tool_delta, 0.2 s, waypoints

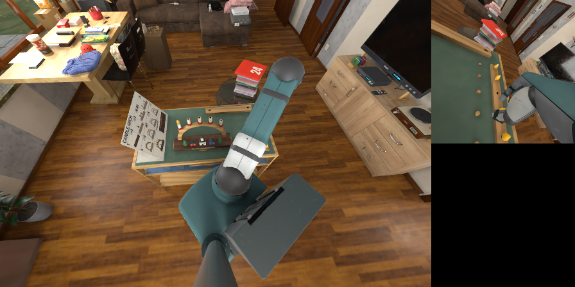R 290 824 557, 0 100 0, 51 1 86, 14, tips 15 26 124, 15 67 125, 6 44 75. Base. Camera 1709, 0 87 50, 100 0 0

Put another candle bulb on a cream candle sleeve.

R466521520499499502499t500500500i500500500m500500500 B500500500
